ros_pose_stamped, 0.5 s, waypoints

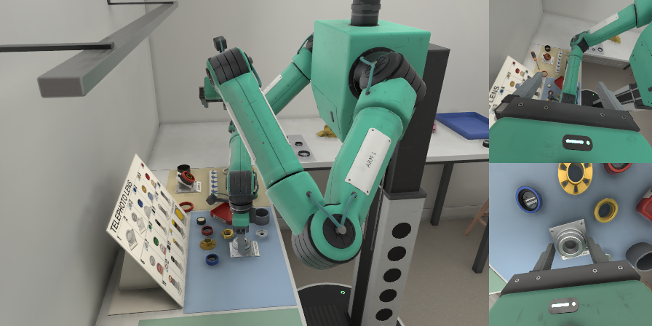R 407 103 36, 0 0 -100, -11 -99 0, 65. L 431 124 493, -5 -82 -57, -100 5 1, 110. Base. Camera 482 1045 776, -8 -89 -44, -100 10 -1
right_pose: {position: {x: 0.4072, y: 0.1029, z: 0.0364}, orientation: {x: -0.999, y: 0.054, z: 0.000, w: 0.000}}
right_gripper: {position: 0.0647}
left_pose: {position: {x: 0.4310, y: 0.1239, z: 0.4930}, orientation: {x: 0.613, y: -0.639, z: 0.316, w: 0.341}}
left_gripper: {position: 0.1100}
base: {forward: 0.0000, left: 0.0000, turn_left: 0.000}

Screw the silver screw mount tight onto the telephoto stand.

right_pose: {position: {x: 0.4073, y: 0.1017, z: 0.0361}, orientation: {x: -0.892, y: -0.452, z: 0.001, w: 0.000}}
left_pose: {position: {x: 0.4310, y: 0.1237, z: 0.4930}, orientation: {x: 0.613, y: -0.640, z: 0.316, w: 0.340}}
base: {forward: 0.0001, left: -0.0001, turn_left: 0.000}
